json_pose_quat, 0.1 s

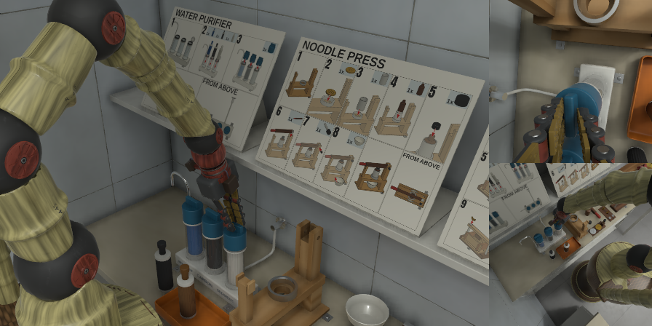R 503 172 245, 29 2 -96, -92 -26 -28, 15. Camera -119 -680 992, 54 69 -48, 79 -62 -1
{"arm": {"position": [0.503, 0.172, 0.245], "rotation": [0.097, -0.787, 0.599, -0.109], "gripper": 0.015}}

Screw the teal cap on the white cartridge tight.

{"arm": {"position": [0.503, 0.173, 0.246], "rotation": [0.114, -0.685, 0.713, -0.093], "gripper": 0.032}}
